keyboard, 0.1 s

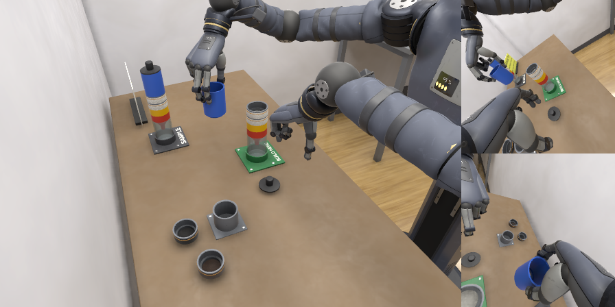R -65 385 721, -1 100 0, -49 0 -87, 51, tips 15 12 124, 24 78 125, 6 78 125, -10 42 56, -22 42 51. L 120 450 582, 0 100 0, 54 0 -84, 71, tips 15 -3 124, 24 -89 125, 6 -89 125, -10 -40 66, -21 -40 59. Camera 630, -3 63 78, 100 5 0

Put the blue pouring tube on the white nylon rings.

R> d22 r6 w7 q1 x15
